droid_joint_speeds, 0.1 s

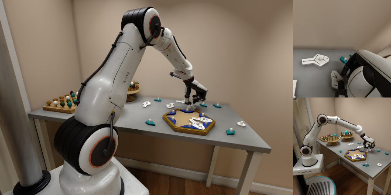R joints -9 30 86 -41 37 40, 793 75 31, 3 -1 -100, 96 -29 3, 7, tips 24 45 155, 25 87 157, 8 61 105, -14 57 94, -31 55 84. Torso joints 360. Base. Camera -46 -300 361, 68 66 -32, 70 -71 3

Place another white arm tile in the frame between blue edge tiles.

[0.00, 0.03, 0.03, -0.04, -0.06, 0.08, 0.95, 0.000, 0.000, 0.000, 0.000, 0.000, 0.000, 0.000, 0.000, 0.000, 0.000, 0.000, 0.000, 0.000, 0.000, 0.000, 0.000, 0.000, 0.000, 0.00]
